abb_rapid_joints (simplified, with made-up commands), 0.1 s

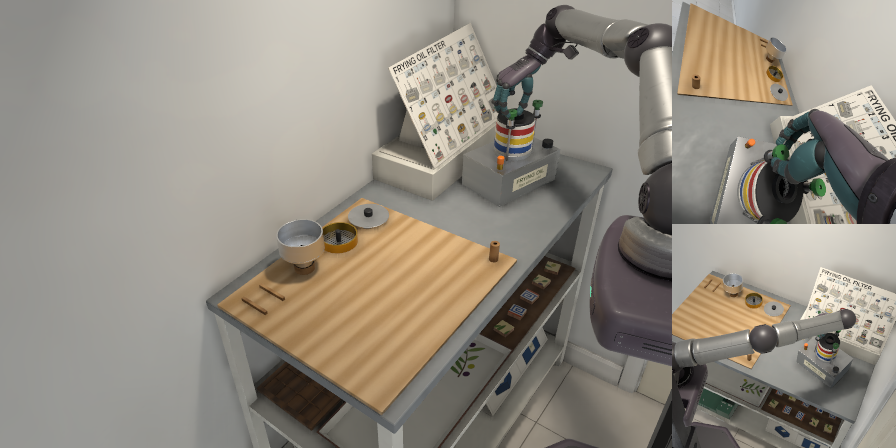R joints 78 71 42 33 -2 86 -96, 406 -534 1113, -1 0 -100, 80 60 0, 18, tips 17 29 124, 23 62 125, 6 63 125, -10 40 60, -21 40 54. Torso joints 836. Base. Camera 198 854 1769, 39 -71 -59, -90 -42 -8
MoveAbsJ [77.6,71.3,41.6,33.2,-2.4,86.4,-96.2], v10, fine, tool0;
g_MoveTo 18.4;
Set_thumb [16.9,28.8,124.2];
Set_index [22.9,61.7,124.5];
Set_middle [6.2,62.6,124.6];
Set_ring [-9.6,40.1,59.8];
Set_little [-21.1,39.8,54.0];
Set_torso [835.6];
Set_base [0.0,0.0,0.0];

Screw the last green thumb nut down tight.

MoveAbsJ [83.9,62.5,39.9,52.6,1.6,64.0,-80.5], v800, fine, tool0;
g_MoveTo 3.9;
Set_thumb [15.9,43.6,120.0];
Set_index [22.1,57.1,122.9];
Set_middle [6.0,56.9,122.5];
Set_ring [-9.6,41.1,56.8];
Set_little [-20.8,40.0,52.6];
Set_base [0.1,0.1,0.0];
